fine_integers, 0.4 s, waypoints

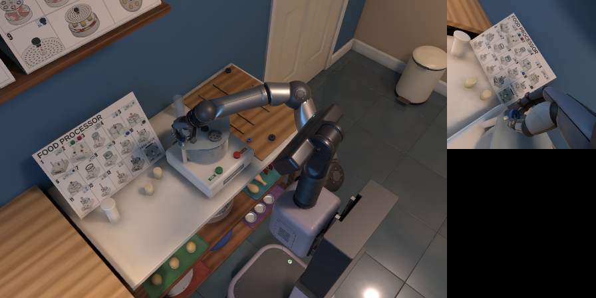R 528 54 233, 0 0 -100, 97 26 0, 14, tips 12 25 105, 20 51 106, 5 52 105, -8 36 47. Base. Camera -143 554 1257, 41 -44 -80, -73 -69 0
52845,5414,23296,-19101,-24862,-12,1414,1246,2492,10507,2012,5125,10555,482,5207,10548,-829,3558,4746,0,0,0

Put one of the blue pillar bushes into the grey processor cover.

52868,5553,22710,-19143,-24934,-6,16,1450,4256,9937,1851,4269,10271,533,4493,10254,-827,3561,4738,7,-16,-1
